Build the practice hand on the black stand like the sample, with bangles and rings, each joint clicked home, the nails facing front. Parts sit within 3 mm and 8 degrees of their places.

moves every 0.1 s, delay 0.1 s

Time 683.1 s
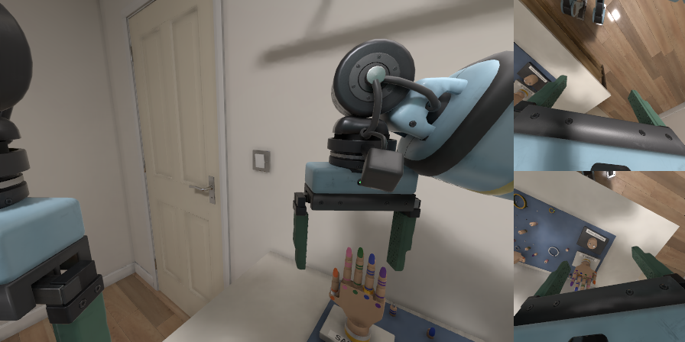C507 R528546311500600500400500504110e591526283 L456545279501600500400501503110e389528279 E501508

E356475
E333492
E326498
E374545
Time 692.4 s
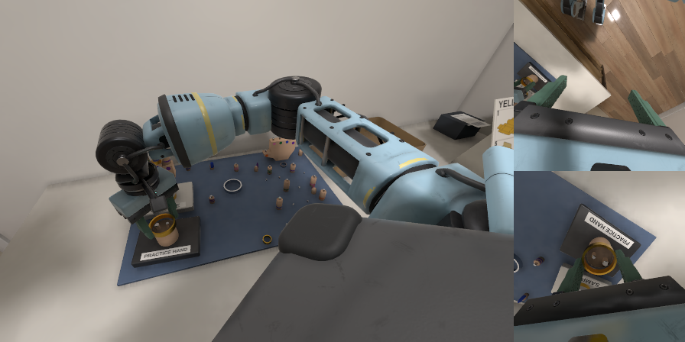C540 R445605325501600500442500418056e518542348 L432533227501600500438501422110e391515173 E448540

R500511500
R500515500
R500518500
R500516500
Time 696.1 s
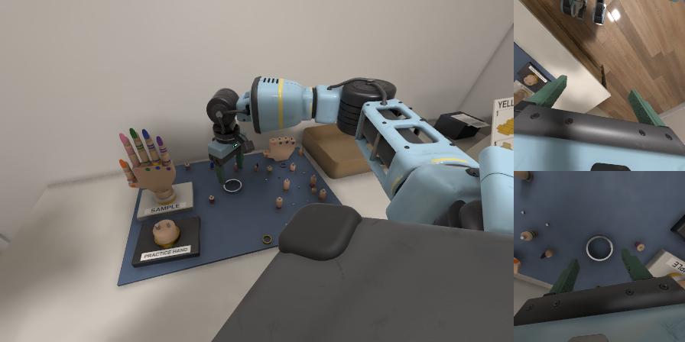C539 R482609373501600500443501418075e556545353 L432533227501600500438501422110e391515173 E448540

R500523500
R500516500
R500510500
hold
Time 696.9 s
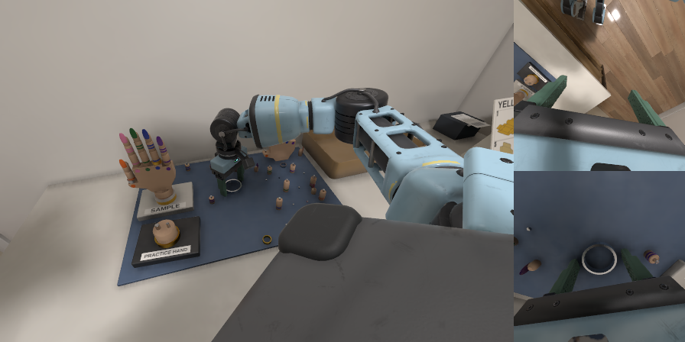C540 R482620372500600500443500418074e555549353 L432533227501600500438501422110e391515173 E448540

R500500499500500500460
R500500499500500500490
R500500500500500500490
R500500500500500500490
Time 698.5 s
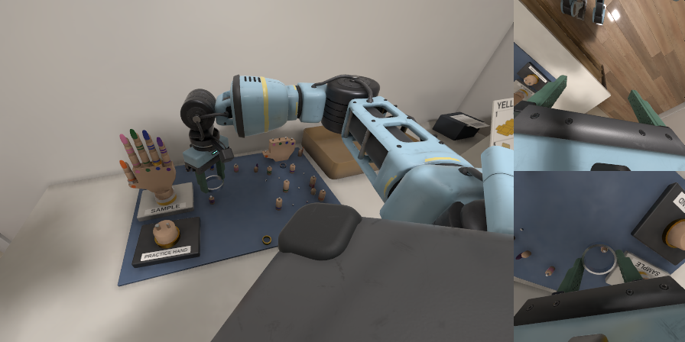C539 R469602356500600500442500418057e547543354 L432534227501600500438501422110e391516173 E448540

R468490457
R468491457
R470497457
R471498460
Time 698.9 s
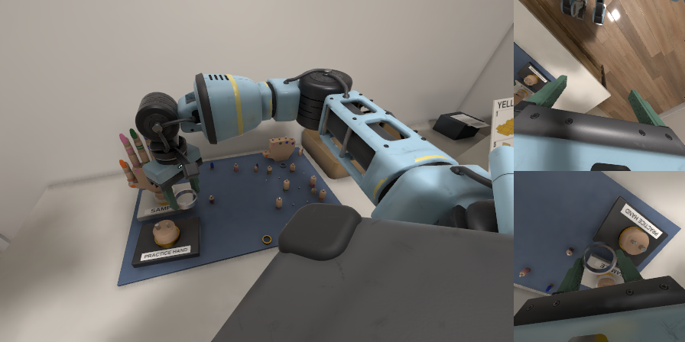C539 R455598337500600500442500418057e533540352 L432533227501600500438501422110e391515173 E448540

R476503467
R483507477
R491505489
hold
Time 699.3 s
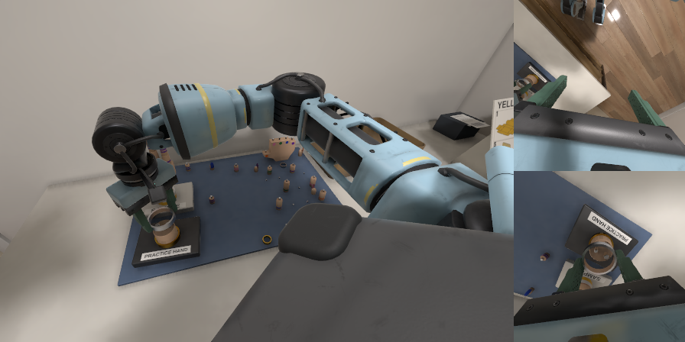C539 R445599325500600500443500418057e520540348 L432533227501600500438501422110e391515173 E448540

R500500500
hold
R500501500
R500509500e500499500
R500516500e499504500
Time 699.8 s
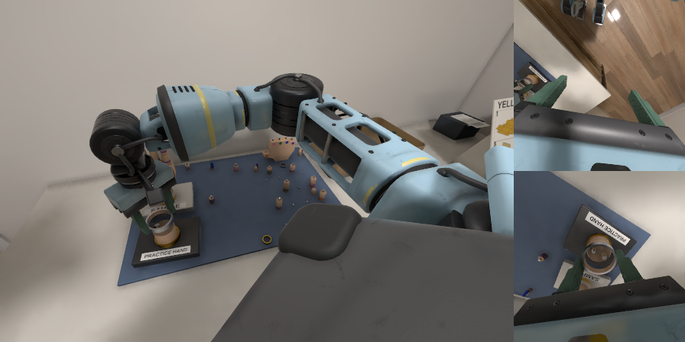C540 R445600325500600500443500418057e519541348 L432533227501600500438501422110e391515173 E448540

R500515500
R500510500
R500509500
R501511500
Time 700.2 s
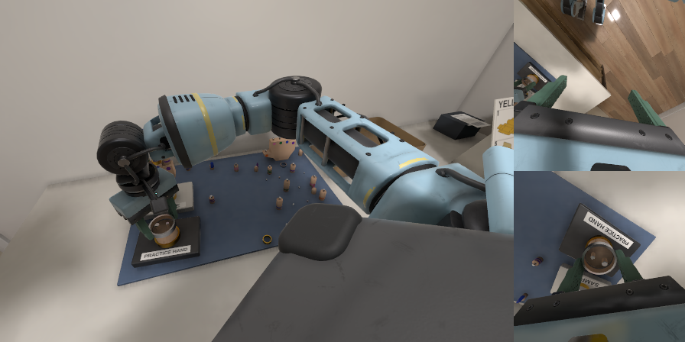C540 R445605324500600500443500418057e518542348 L432533227501600500438501422110e391515173 E448540

R500511500
R500510500
R500509500
R500507500
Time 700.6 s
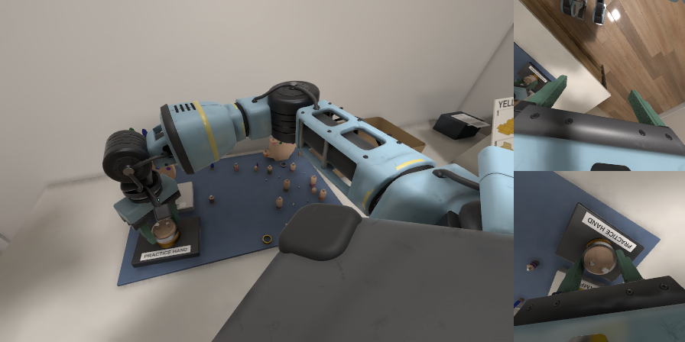C540 R445609324500600500443500418057e518544348 L432533227501600500438501422110e391515173 E448540

R500505500
R500503500
hold
hold
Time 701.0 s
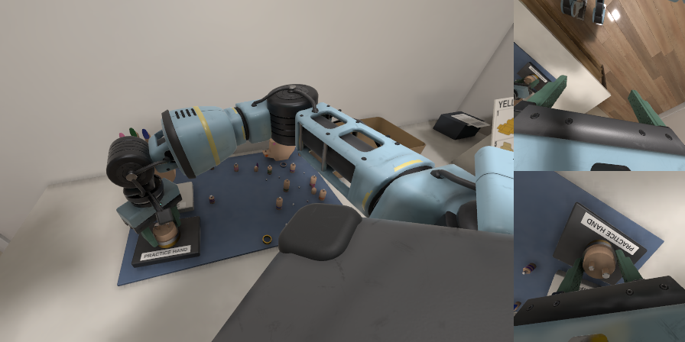C540 R445612324500600500443500418057e518546348 L432533227501600500438501422110e391515173 E448540

R500500500500500500518
hold
hold
hold
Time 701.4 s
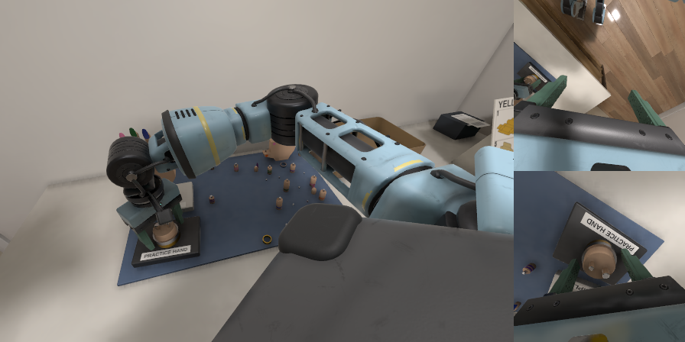C540 R445612324500600500443500418075e518546348 L432533227501600500438501422110e391515173 E448540

R500498500
R500486500
R501472501500501500500
R505467506500506500500
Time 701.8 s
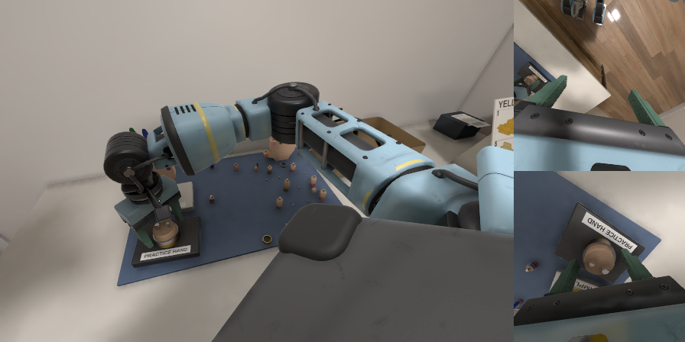C540 R445608324500600500442500418075e518545348 L432533227501600500438501422110e391515173 E448540

R511470513500512500500
R522478524500519500500e526487508
R530486534500526500470
R535491540500529499500
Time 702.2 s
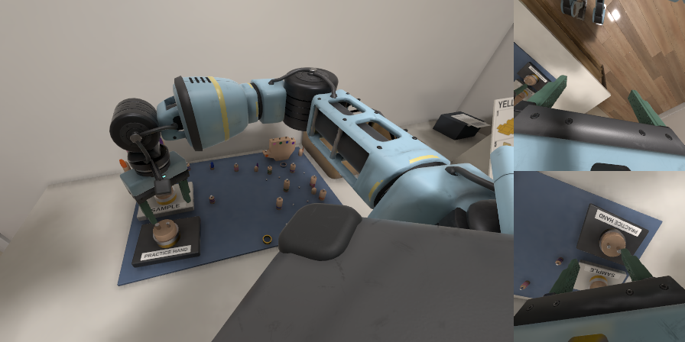C539 R452596332500600500426500433075e525539350 L432533227501600500438501422110e392515173 E448540

R537494542500530499500
R537495541500530500500
R537495542500531500500
R537495542500531500500e537498501
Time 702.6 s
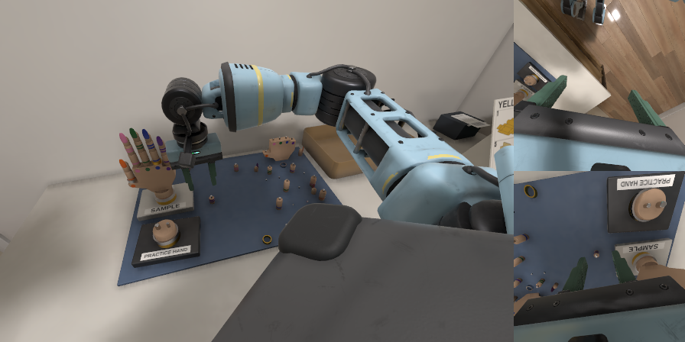C540 R468594350500600500404500472045e543538353 L432533227501600500438501422110e391515173 E448540

R537496542500530500500
R536497542500530500500
R537498543500531499500
R537499542500530499500
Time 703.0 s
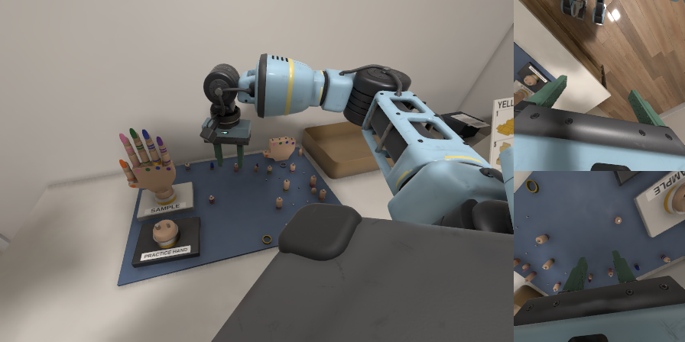C540 R485592368500600500402500519045e559539353 L432533227501600500438501422110e391515173 E448540

R537499542500530500500
R536499541501530500500
R537499542501531499500e516500497
R537500542500530500500e512498498
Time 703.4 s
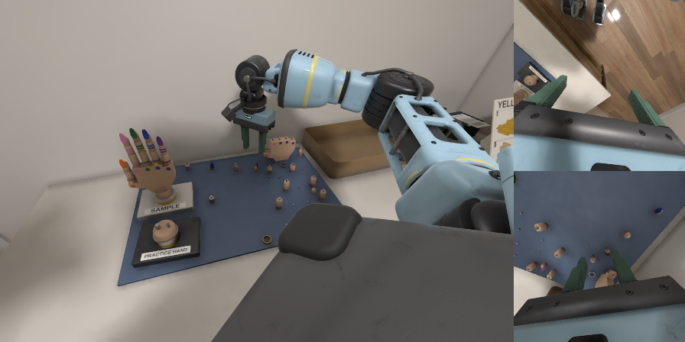C540 R501592386501600500420501560045e569541351 L432533227501600500438501422110e391515173 E448540

R537500542500530500500
R536502541500530500500
R534503539500528500500
R528506532501523499500
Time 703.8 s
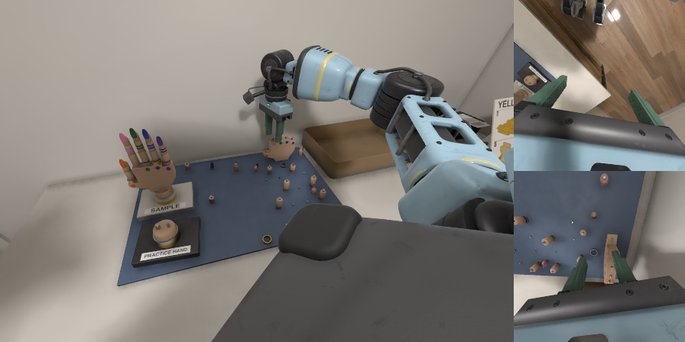C540 R518592403500600499455501589045e573540350 L432533227501600500438501422110e391515173 E448540

R520508523501518499500
R509505512501510500500
R503502504
hold
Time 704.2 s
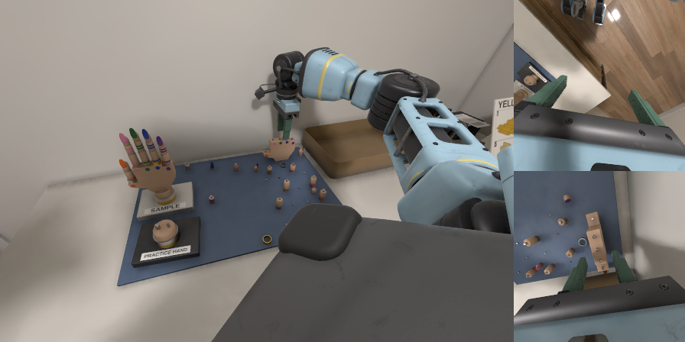C540 R525594412501600500476500597045e572541350 L432533227501600500438501422110e391515173 E448540

hold
R499512500
R500524499
R500529499
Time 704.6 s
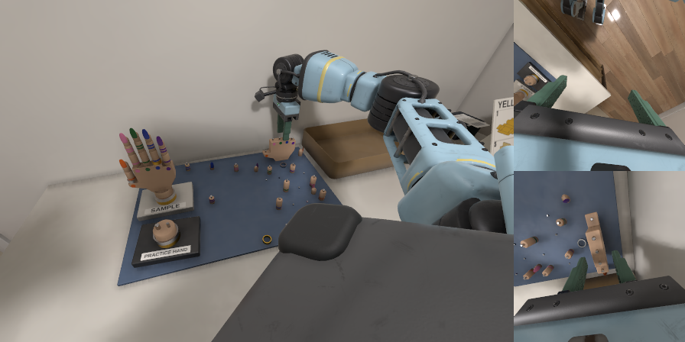C539 R525598412501600500476500597045e572542350 L432533227501600500438501422110e391515173 E448540

R500526500
R500519500
R500511500
R500504500
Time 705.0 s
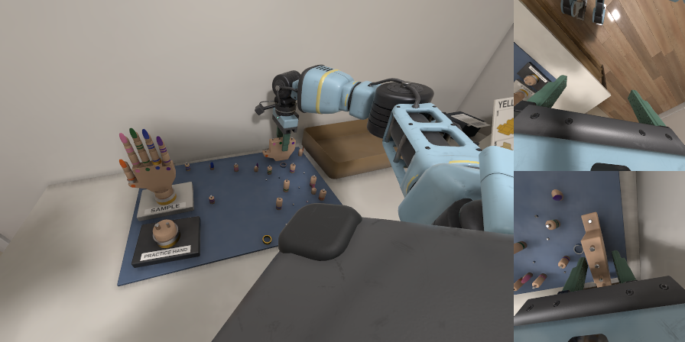C540 R525608411501600500475500597045e572545350 L432533227501600500438501422110e391515173 E448540

hold
hold
R500500500500500500460
R500500500500500500460
R500500500500500500460
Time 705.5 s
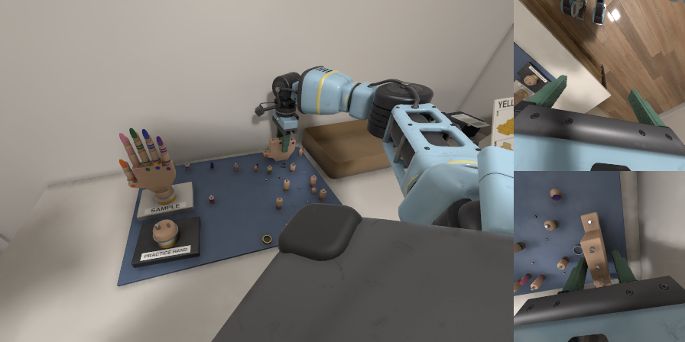C540 R525608411501600500475500597041e572545350 L432533227501600500438501422110e391515173 E448540

hold
hold
hold
R498487498
R495475494500501500500
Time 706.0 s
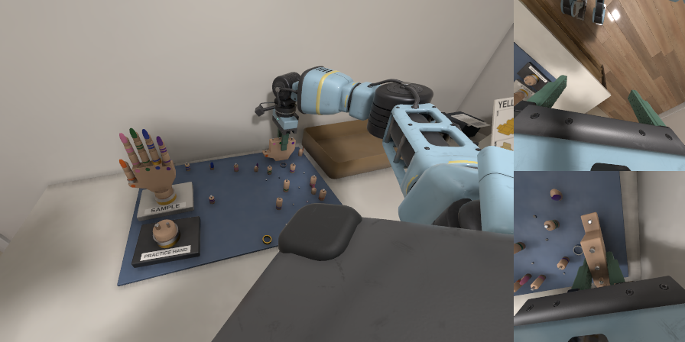C540 R525608411501600500475500597025e572545350 L432533227501600500438501422110e391515173 E448540

R485470483
R476472473e503489500
R470477466
R467482463499501500500
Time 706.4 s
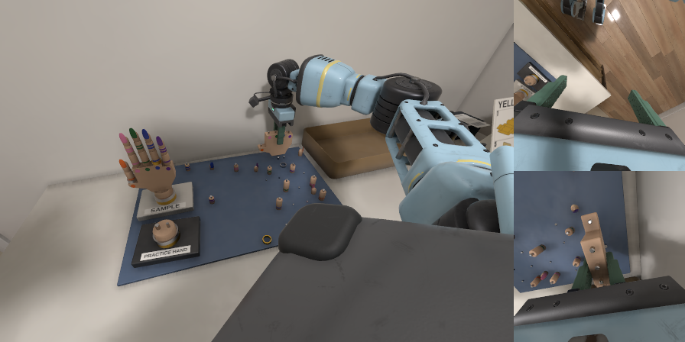C540 R519597405501600501476500597025e573542350 L432533227501600500438501422110e391515173 E448540

R466486461
R465488461499501500500
R466490461
R465490460500501500500
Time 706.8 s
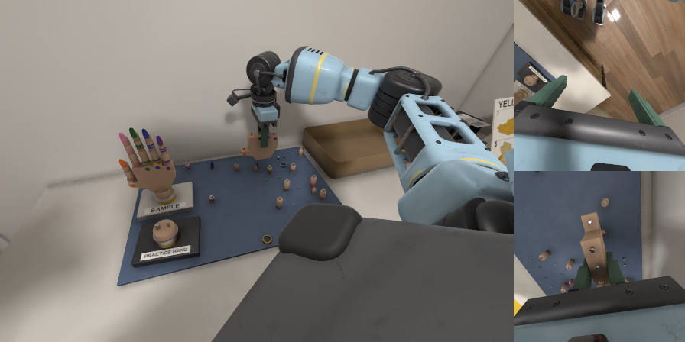C540 R504590389501600500478500597025e571540350 L432533227501600500438501422110e391515173 E448540

R466491460e482493504
R466492461499501500500e478492503
R465493461e475493502
R465495461500501500500e472493502
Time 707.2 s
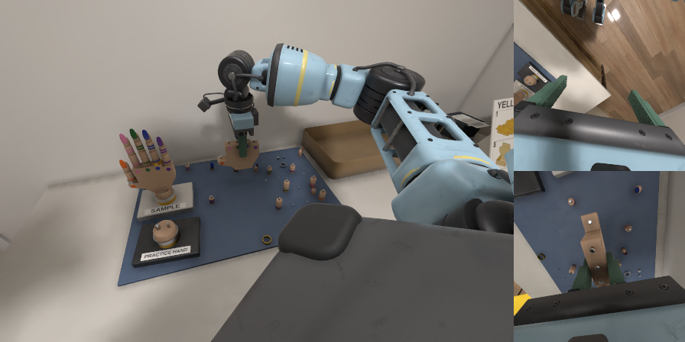C539 R489587372501600500479500598025e563538352 L432534227501600500438501422110e391516173 E448540

R465494461e471491501
R466494461500501500500
R465495460
R465496460500501501500
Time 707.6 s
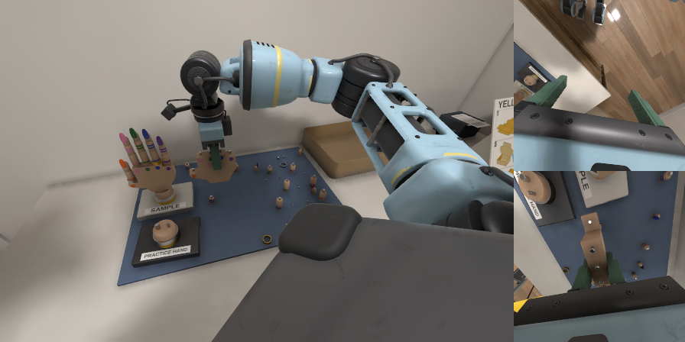C540 R473584355501600500480500598025e550534353 L432533227501600500438501422110e391515173 E448540

R465496460
R466497461499501500500
R466499462e462494491
R468501465500501500500e463494489
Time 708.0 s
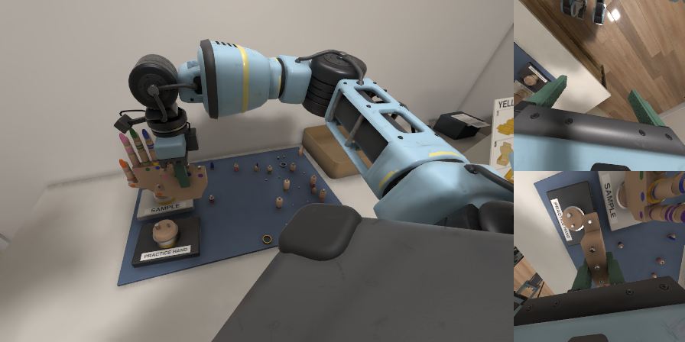C540 R458583338501600500482500598025e533532351 L432533227501600500438501422110e391515173 E448540

R474503471e470497490
R482505478e478500492
R490503489
R497501497
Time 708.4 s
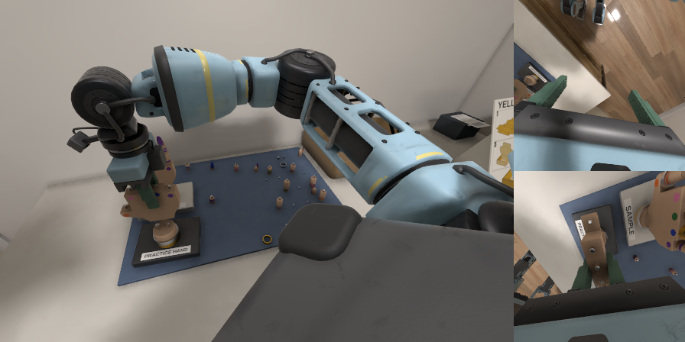C539 R446584325501600500483500598025e520531347 L432533227501600500438501422110e392515173 E448540

hold
hold
hold
hold
R500505500
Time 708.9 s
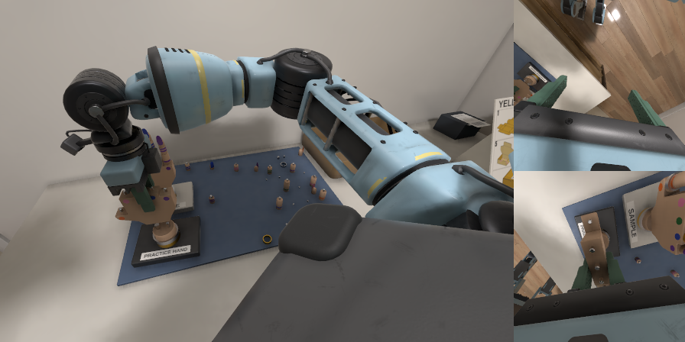C540 R445584324500600500483500598025e519531347 L432533227501600500438501422110e392515173 E448540

R500511500
R500513501500500501500
R500510501
R501506500
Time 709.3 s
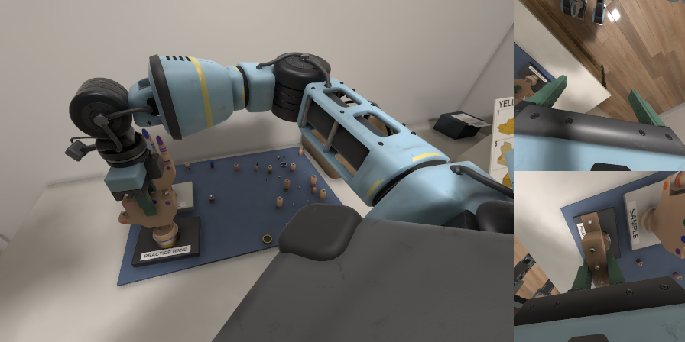C540 R445588324500600500483500598025e519532347 L432533227501600500438501422110e392515173 E448540

R501503500
hold
R499500501
R499500500
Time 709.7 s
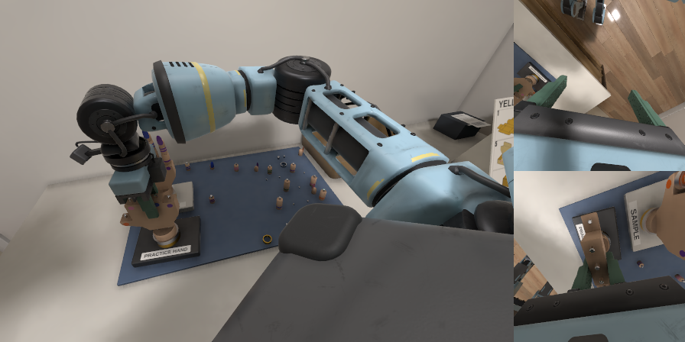C540 R445590324499600499483500598025e520533348 L432533227501600500438501422110e392515173 E448540

R498500499
R499500499
R501501499
R501504499
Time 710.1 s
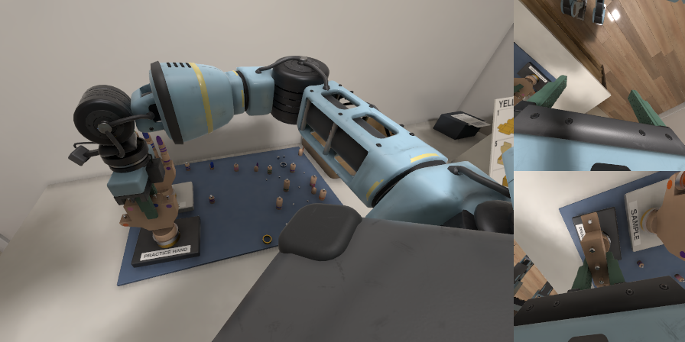C540 R445590324500600500483500598025e519533347 L432533227501600500438501422110e391515173 E448540

R501507501
R500505501
hold
hold
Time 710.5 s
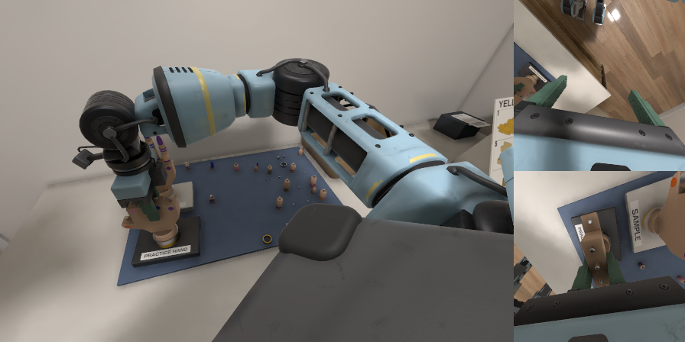C540 R445592324500600500483500598025e519534348 L432533227501600500438501422110e391515173 E448540

R500508500
R500515500
R500516500
R500514500
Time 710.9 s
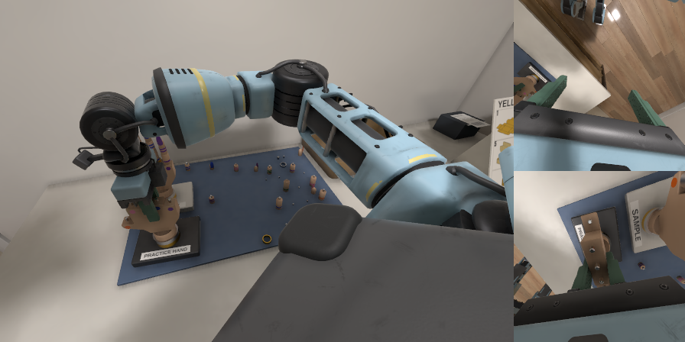C539 R445593325499600500483500598025e519535348 L432533227501600501438501422110e391515173 E448540

R500507500
R500499500
R500498500
R500497500
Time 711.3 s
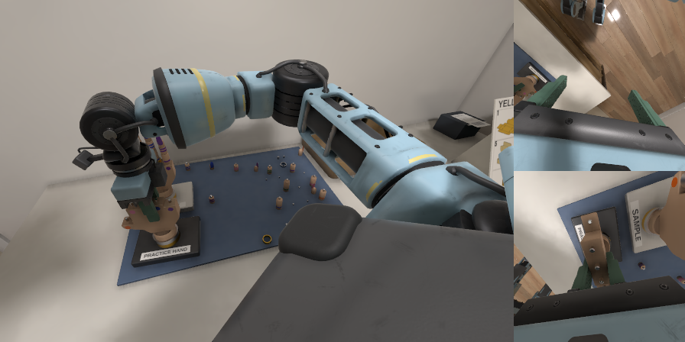C540 R445592324499600500483500598025e519535348 L432533227501600500438501422110e391515173 E448540

hold
hold
R500498500500500499517
hold
hold
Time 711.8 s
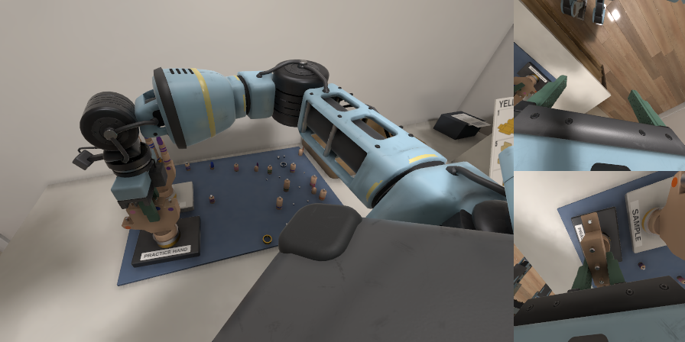C540 R445592324499600500483500598029e519535348 L432533227501600500438501422110e392515173 E448540

hold
R500498500
R500487500
R502474501
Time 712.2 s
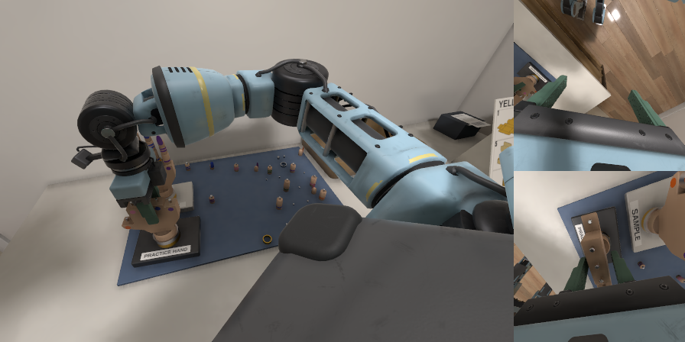C540 R445591324500600500483500598042e519534347 L432533227501600500438501422110e392515173 E448540

R511469504500502500500
R521472507500504500500e521486505
R535485512500505500500e535490509
R545499516500506500491
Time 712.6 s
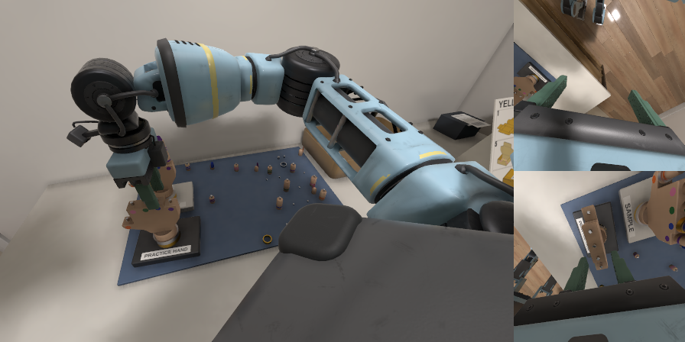C539 R450580326500600500485500599042e524529348 L432533227501600500438501422110e392515173 E448540

R550508518499507500500
R550509518499507500500
R550510517500507499500
R549511516500507499500
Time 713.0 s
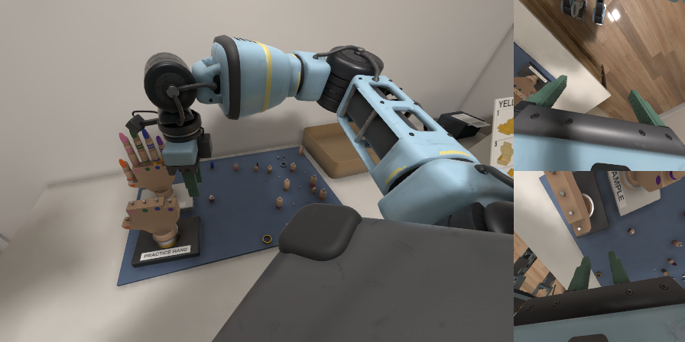C540 R470581333499600499495501600033e545531352 L432533227501600500438501422110e391515173 E448540

R549512517500507499500
R548512517500507500500
R549513517500507500500
R548513517500507499500
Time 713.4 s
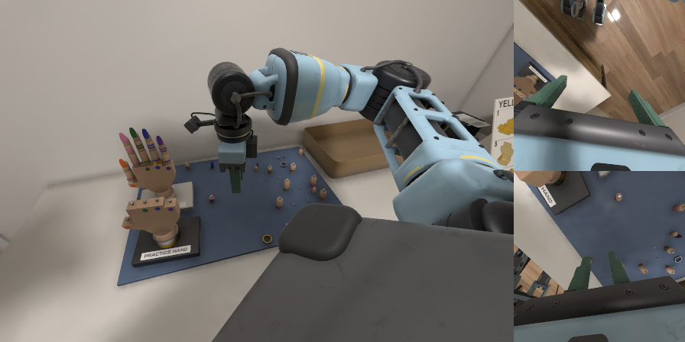C540 R492586340500600500506500600033e568537351 L432533227501600500438501422110e391515173 E448540

R549514517500507499500
R548514517500507499500
R548514517500507500500
R548514517500507500500
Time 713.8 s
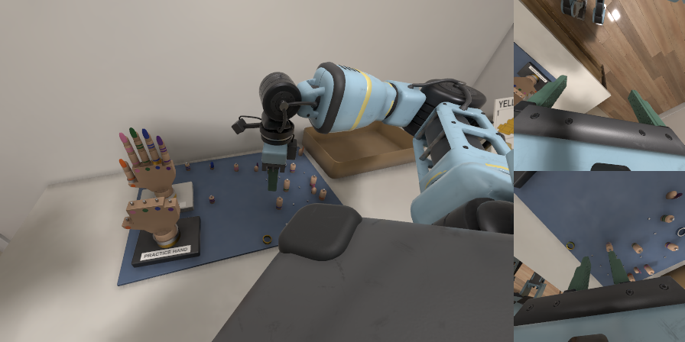C540 R513592346500600500516500599033e590543343 L432533227501600500438501422110e391515173 E448540

R548515517500507499500
R548516517500506499500e535512469 Le500500501
R546517516500506500500e532512469
R543517515501507500500e526510471
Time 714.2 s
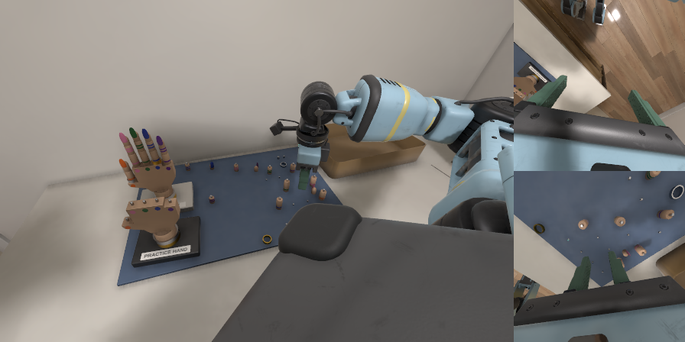C540 R534598353501600499526500597033e607548329 L432533227501600500438501422110e391515173 E448540

R534517512501506499500
R524514509500504500500
R513508505
R504503501
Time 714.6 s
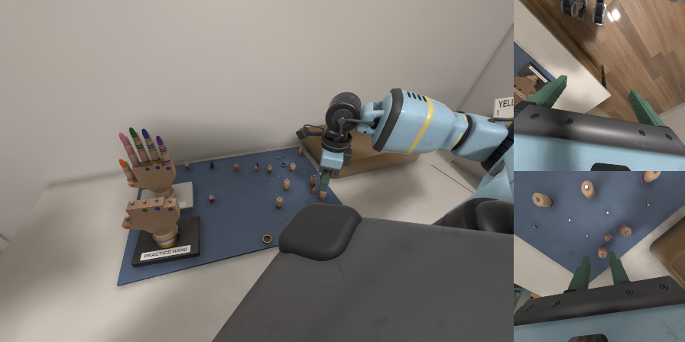C539 R550605358500600500534500594033e616551319 L432533227501600500438501422110e391515173 E448540

hold
hold
hold
R500513500
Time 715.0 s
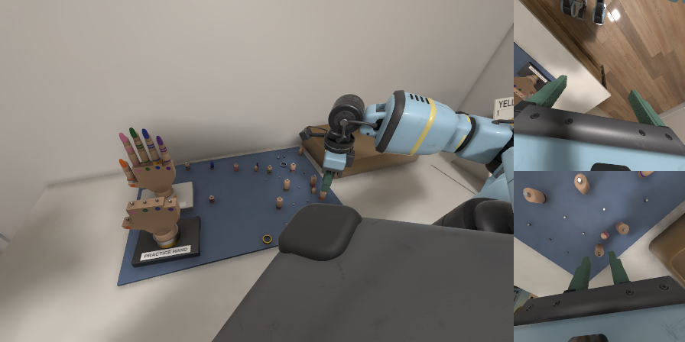C540 R551606359500600500534500594033e616551318 L432533227501600500438501422110e391515173 E448540

R499524500
R500525500
R500520500e498502501
R500515500
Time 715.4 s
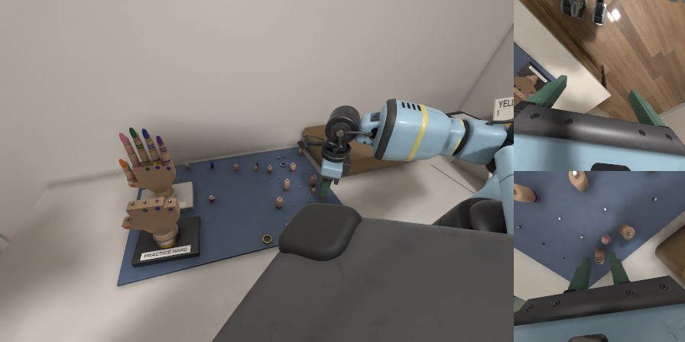C540 R551614359500600500534500594033e616550319 L432533227501600500438501422110e391515173 E448540

R500509500
R500504500
hold
hold
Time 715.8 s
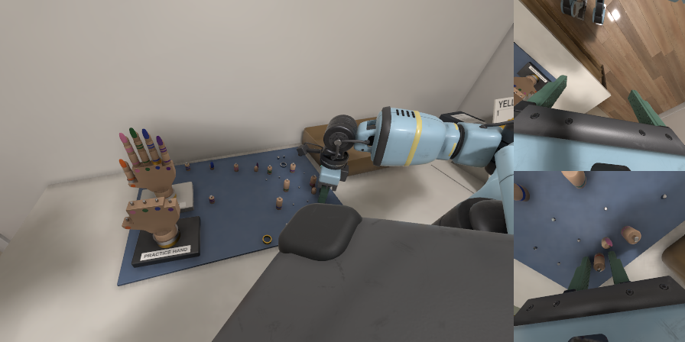C540 R551618359500600500534500594033e616550319 L432533227501600500438501422110e391515173 E448540

R500500500500500500467
hold
hold
hold
